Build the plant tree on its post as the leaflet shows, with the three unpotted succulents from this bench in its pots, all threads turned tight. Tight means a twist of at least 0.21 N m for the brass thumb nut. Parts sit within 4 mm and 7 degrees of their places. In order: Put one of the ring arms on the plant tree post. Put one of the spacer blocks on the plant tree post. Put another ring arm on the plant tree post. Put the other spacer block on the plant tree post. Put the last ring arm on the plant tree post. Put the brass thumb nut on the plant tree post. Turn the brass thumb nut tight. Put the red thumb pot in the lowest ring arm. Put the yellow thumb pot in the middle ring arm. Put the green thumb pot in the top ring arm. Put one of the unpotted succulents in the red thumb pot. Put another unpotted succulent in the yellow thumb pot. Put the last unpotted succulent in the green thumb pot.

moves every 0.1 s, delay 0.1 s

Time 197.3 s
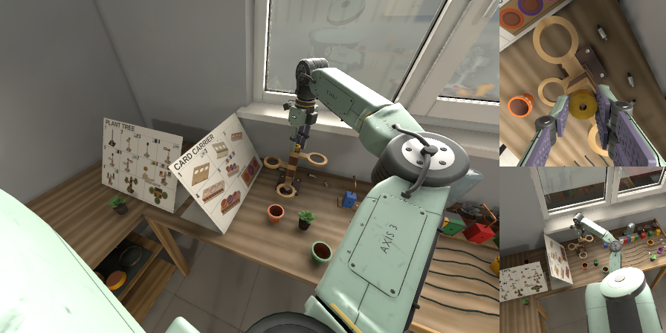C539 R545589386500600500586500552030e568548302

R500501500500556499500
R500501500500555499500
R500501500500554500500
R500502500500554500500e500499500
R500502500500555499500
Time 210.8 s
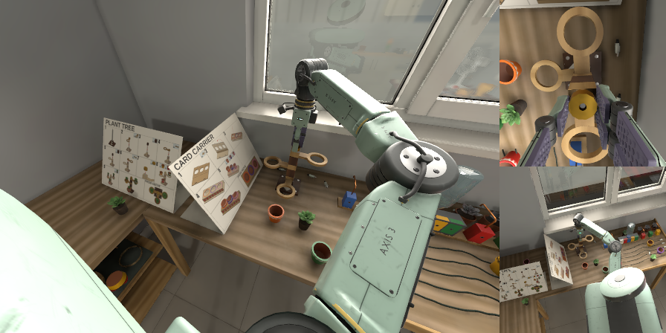C539 R544590387500600500550500587030e569553303

R501501500500561500500
R501501500500560500500
R500501500500560500500
R500501500500561500500
R500501500500560500500
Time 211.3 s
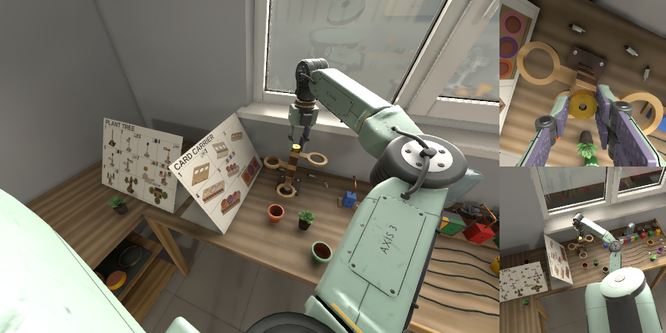C539 R544590387500600500600500494030e568549302

R500501500500560500500
R500501500500560499500
R500501500500560499500
R500501500500560500500e498495500
R500501500500560500500e500499500
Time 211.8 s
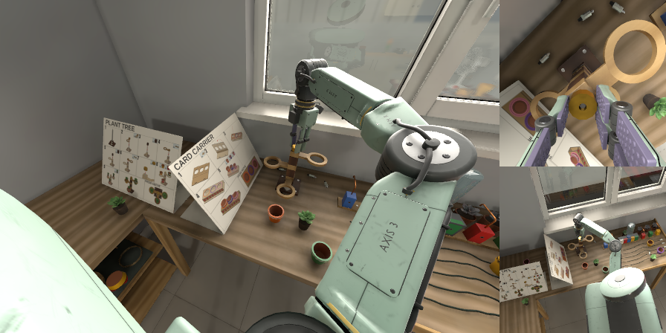C539 R545590387500600500539500408030e567545300

R500501500500560500500
R500501500500561500500e500501500
R500501500500561500500
R500501500500556500500e499498499
R500500500500536500500
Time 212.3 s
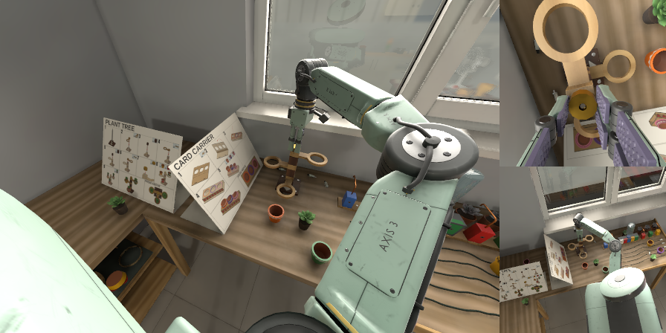C539 R544590386500600500435500424030e566544300

R500500500500512500500
hold
hold
R500500500500500500512
hold
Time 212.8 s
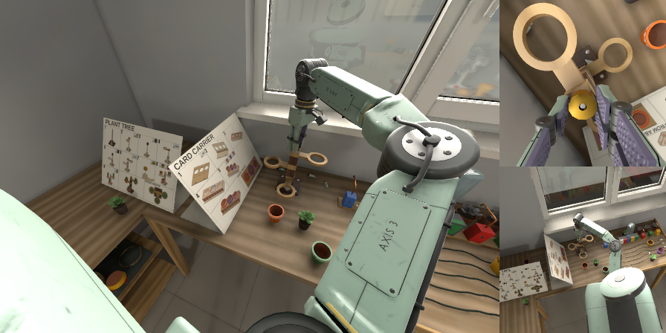C539 R545590386500600500421500439031e566543300

hold
hold
hold
hold
R500500500500487500500
R500500500500463500500
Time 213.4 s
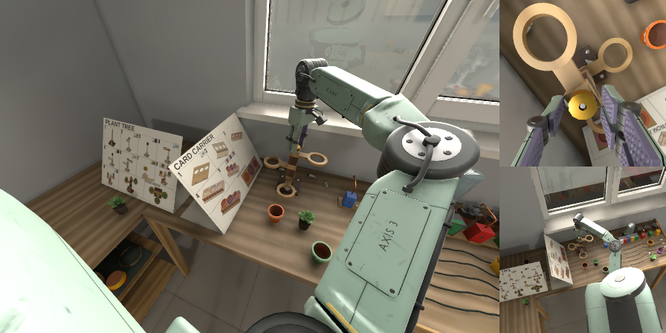C539 R544590386500600500422500438043e566543300

R500501500500446500500
R500501500500440500500
R500500500500441500500
R500500500500440500500
R500500500500440500500
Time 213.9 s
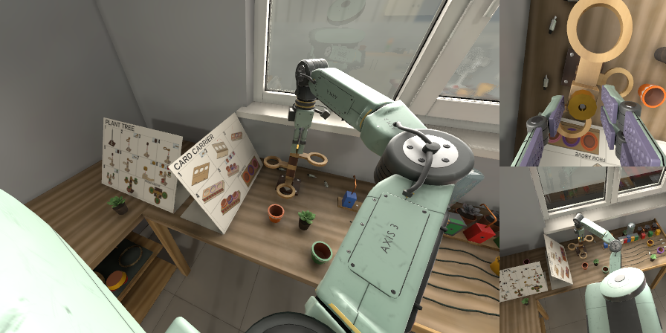C539 R545590386500600500499500400043e568547301

R500500500500440500500
R500500500500440500500
R500500501500441500500
R500500500500440500500
R500500500500441500500
